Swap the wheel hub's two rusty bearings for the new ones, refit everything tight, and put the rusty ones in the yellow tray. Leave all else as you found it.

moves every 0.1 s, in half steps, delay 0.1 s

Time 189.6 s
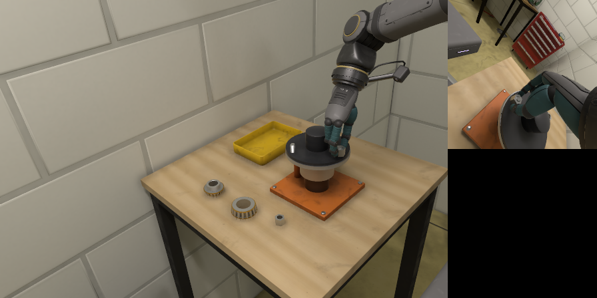C531 R544594402501600500412501452012t514522604i513557606m505538554e598519355

R503500501500644500500t499499500
R503500501500642500500i499501500m500500505
R501498502501616502500t499505500i500494500m500500506
R501498504501574502500
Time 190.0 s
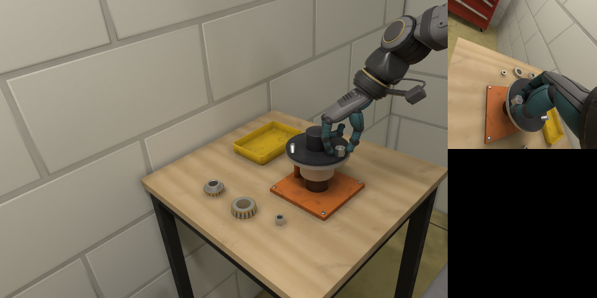C531 R545594401501600500402501520012t513522604i513557606m505537559e613517341

R499498506i500493499
Rt500504500i500498499m500500502
R499502506500476500500t500502499i500494498
R499502506499432498500t501509498i502489497m500500499
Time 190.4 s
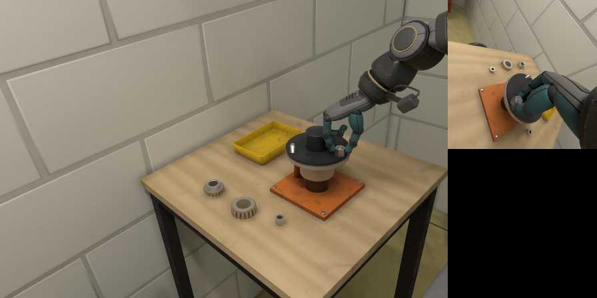C531 R544594401500600501405500532006t513525605i513553605m505536562e615518338

R496502505499390498500t501514495i503483494m500500497
R495500503499364498500t501515495i503482494
R497500502498356501500t501516495m500500497
R497500502498354501500m500500497
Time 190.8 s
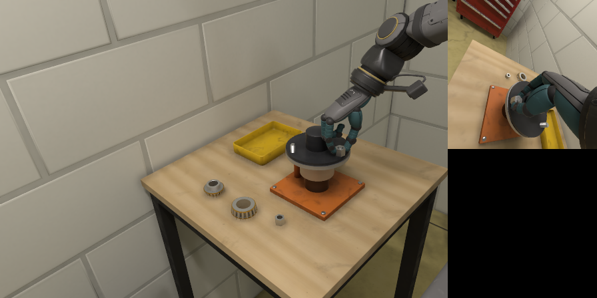C531 R544594401501600501406501465005t514526604i513550605m506536559e603517350

R497500502498352501500t500516494i503485494
R497500502498352501500m500500497
R497500499498352501500
R497500499497354499500e422540542
